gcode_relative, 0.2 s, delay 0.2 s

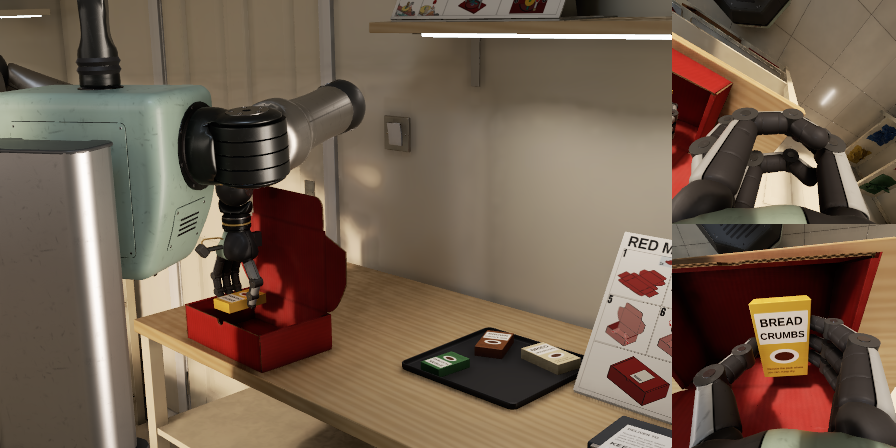R 496 5 92, -1 -1 -100, 47 88 -1, 51, tips 0 -36 145, 23 34 147, 0 34 147, -23 34 147. L 465 237 151, 0 1 -100, 1 100 1, 27, tips 0 -1 135, 23 20 91, 0 -46 146, -23 24 93. Base. Camera -1131 -804 685, 91 33 -24, 34 -94 -3

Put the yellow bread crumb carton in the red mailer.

T1 G91 G1 X0.5 Y-0.1 Z-26.0 A0.0 B0.0 C0.0 S36.8
T2 G91 G1 X-0.2 Y-0.3 Z0.2 A0.0 B0.0 C0.0 S26.6
